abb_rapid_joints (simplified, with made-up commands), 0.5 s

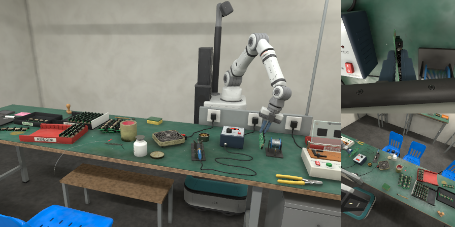R joints 65 44 93 -19 53 41, 240 -529 92, -30 1 -95, 95 -5 -30, 8. Torso joints 466. Base. Camera 65 -1839 569, -24 92 -30, 97 25 0
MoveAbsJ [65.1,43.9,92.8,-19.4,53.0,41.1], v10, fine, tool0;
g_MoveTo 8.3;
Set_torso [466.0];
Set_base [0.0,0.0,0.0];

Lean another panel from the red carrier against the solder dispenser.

MoveAbsJ [58.7,53.6,82.9,-32.1,69.2,53.1], v150, fine, tool0;
g_MoveTo 0.0;
